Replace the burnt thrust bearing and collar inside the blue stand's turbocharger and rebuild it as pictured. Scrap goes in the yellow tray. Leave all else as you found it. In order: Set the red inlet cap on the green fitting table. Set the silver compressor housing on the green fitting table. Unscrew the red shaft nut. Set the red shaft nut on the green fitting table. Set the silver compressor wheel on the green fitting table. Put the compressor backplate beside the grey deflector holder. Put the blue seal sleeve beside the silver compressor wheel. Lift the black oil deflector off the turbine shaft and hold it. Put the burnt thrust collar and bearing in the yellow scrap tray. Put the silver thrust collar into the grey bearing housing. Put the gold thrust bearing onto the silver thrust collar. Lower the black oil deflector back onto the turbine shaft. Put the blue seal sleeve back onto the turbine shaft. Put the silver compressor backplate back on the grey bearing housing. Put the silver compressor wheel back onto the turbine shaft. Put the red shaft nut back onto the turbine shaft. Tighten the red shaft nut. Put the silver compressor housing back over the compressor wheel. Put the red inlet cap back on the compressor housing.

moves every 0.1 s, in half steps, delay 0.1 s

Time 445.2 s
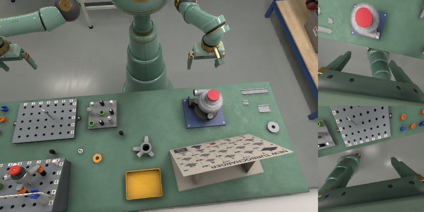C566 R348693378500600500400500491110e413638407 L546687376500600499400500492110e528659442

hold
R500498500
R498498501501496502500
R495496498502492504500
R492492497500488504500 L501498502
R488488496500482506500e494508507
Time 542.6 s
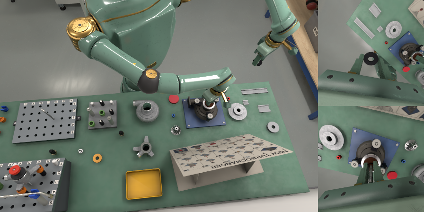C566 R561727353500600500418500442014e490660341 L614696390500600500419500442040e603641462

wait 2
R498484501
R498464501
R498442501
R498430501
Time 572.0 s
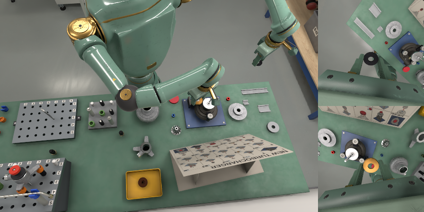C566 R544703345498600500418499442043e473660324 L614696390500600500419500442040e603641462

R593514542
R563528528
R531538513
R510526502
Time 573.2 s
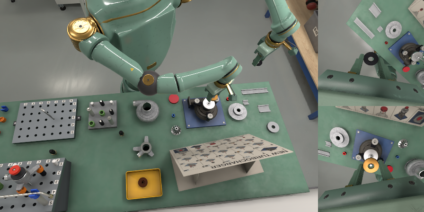C566 R561712353500600500418500442043e490663341 L614696390500600500419500442040e603641462

R498550501
R500556500
R500552500
R498540501
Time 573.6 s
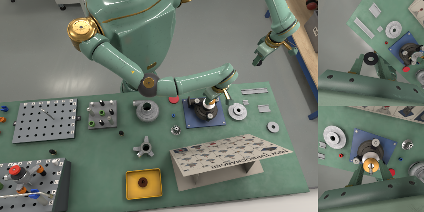C566 R561722353500600500419500442043e489669342 L614696390500600500418500442040e603641462

R498528501
R497522499
R498518501
R498512501
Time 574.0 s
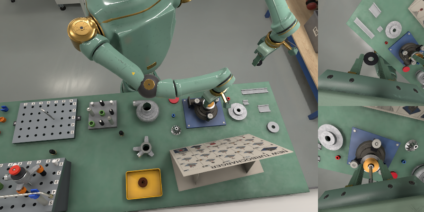C566 R561729353500600500419500442043e489673344 L614696390500600500418500442040e603641462

R500506500
hold
hold
R500504500500500500515
R500500500
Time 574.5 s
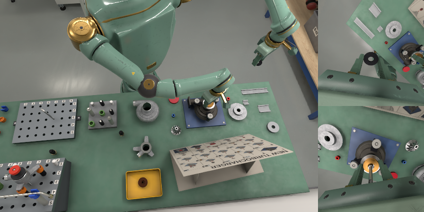C566 R561729353500600500419500442043e489673344 L614696390500600500418500442040e603641462

hold
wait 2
R498498501
hold
hold
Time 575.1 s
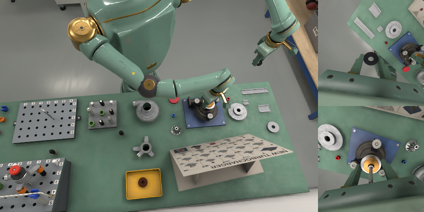C566 R561729353500600500419500442058e489673344 L614696390500600500418500442040e603641462

hold
R500482500
R500464500
R498442501
R498424501
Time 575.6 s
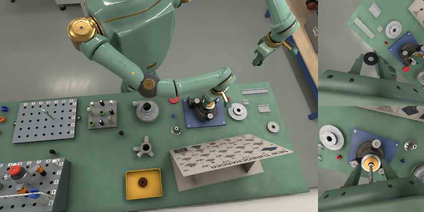C566 R561724353500600500419500442058e489670342 L614696390500600500418500442040e603641462

R499412503
R496410502 L495498498
R483408490 L479498487
R462410477e474454463 L458498472
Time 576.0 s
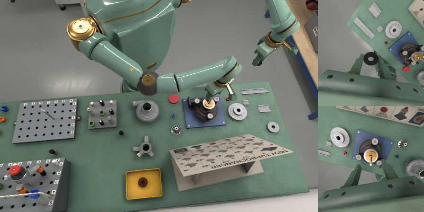C566 R561708353500600500419500442058e490661341 L614696390500600500419500442040e603641461

R436428460 L433498452
R417454446 L416498439
R408474439 L409498436
R405488438 L406498435
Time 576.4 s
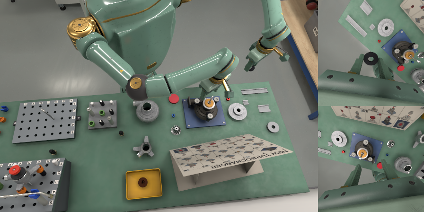C566 R549693345501600499419500442058e479653329 L601696381500600500419500442040e603639453

R403494438e406504441 L409498436
R401498439e410510451 L409498436
R403502438 L409502436
R403502438 L409508436
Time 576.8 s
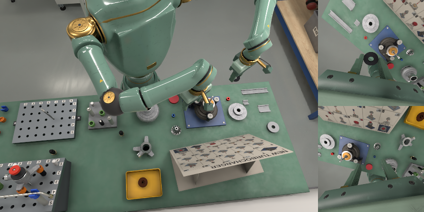C566 R527691330501600500419500442058e455654314 L579696365500600500418500442040e598635432

R403502438 L415524440
R401502439e403510480 L424542447
R402502441e406514487 L451552466
R403502438e406510493 L479552485
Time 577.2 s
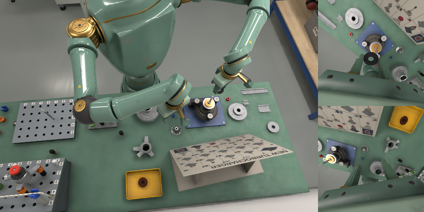C566 R509691319501600500419500442058e439655310 L564701354500600501419500442040e592636419

R404500440e407506500 L497532497
R404500440e409506505 L501512502
R401502439e411508511
R400502437e417508515
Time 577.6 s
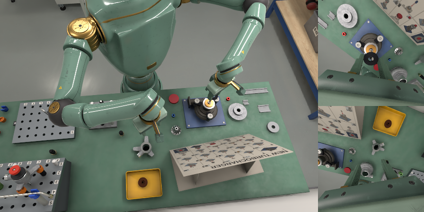C566 R486691304500600500419500442058e414657310 L561709352500600500418500442040e592640416

R403500438
R404500440
R404502440
R409508442
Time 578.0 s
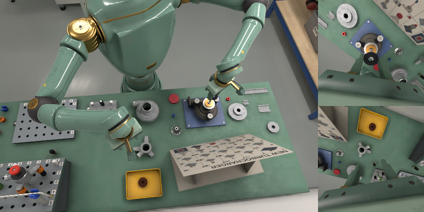C566 R468692292500600500419500442058e402658313 L561709352500600500418500442040e592640416

R432520457
R459530474
R482522488
R495508498
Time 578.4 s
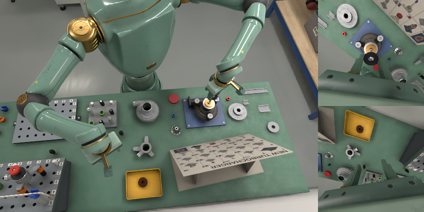C566 R454695283500600500419500442058e393660317 L561709352500600500418500442040e592640416

hold
hold
hold
hold
L498502501
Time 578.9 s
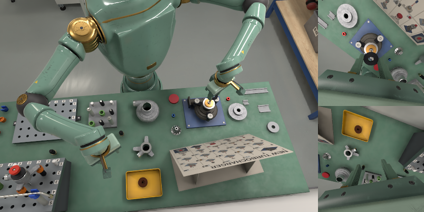C566 R453697282500600500419500442058e392660318 L561709352500600500418500442040e592640416

L498508501
L498532501
L500554500
L501562502
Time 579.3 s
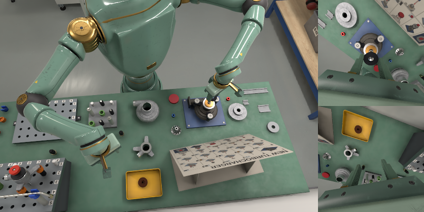C566 R453697283500600500419500442058e392660318 L561713352500600500418500442040e591642416

L501556502
L499534503
hold
R498498501
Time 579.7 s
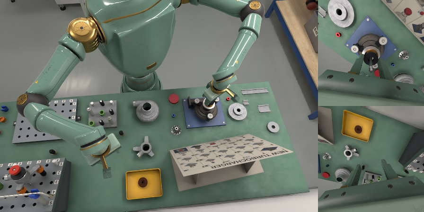C566 R453697282500600500419500442058e392660318 L561723352500600500418500442040e592649415

hold
L500500500
L500502500
L498506501
L499512503
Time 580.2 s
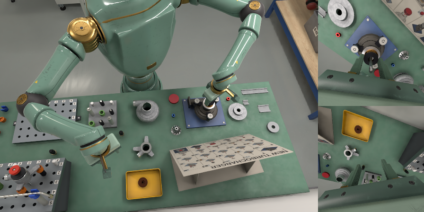C566 R453697282500600500419500442058e392660318 L561724352500600500418500442040e592649415

L499516503
L501512502
L500504500
hold
